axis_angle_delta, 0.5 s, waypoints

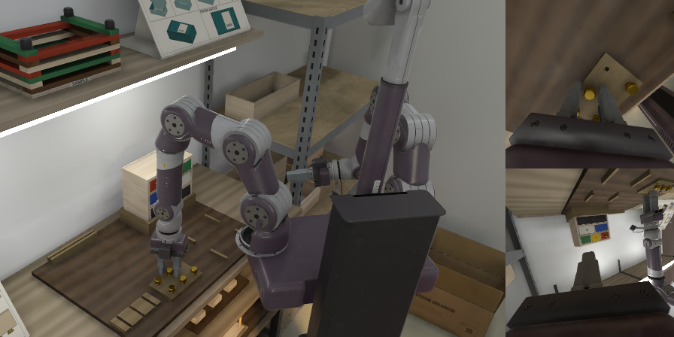R 421 1 211, 26 93 -26, -96 28 1, 0. L 222 404 42, 0 -1 -100, -36 -93 1, 33. Base. Camera -866 490 1042, 83 -23 -51, -22 -97 8

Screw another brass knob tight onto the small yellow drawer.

right gripper: 0.0
left position: 0.0 0.1 0.0; gripper: 0.0
